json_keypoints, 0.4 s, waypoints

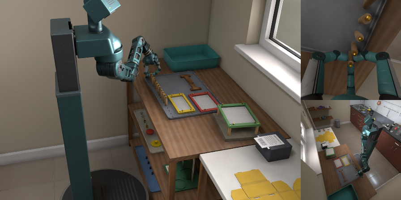R 393 456 34, 0 0 -100, -98 22 0, 16, tips 0 -17 137, 14 8 136, -14 8 136. Base. Camera -92 -1473 1056, 21 83 -52, 97 -24 0
{"arm": {"points": [393.7, 456.5, 154.3, 410.7, 452.4, 34.3, 376.0, 460.0, 34.4], "thumb": [0.0, -16.7, 136.8], "index": [13.7, 7.9, 136.3], "middle": [-13.6, 7.9, 136.4]}, "base": [0.0, 0.0, 0.000]}

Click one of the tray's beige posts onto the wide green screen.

{"arm": {"points": [393.7, 456.7, 160.2, 403.2, 454.2, 40.2, 383.6, 458.5, 40.3], "thumb": [0.0, -13.5, 136.0], "index": [11.0, 5.9, 135.6], "middle": [-9.9, 5.9, 135.7]}, "base": [0.2, 0.0, 0.000]}
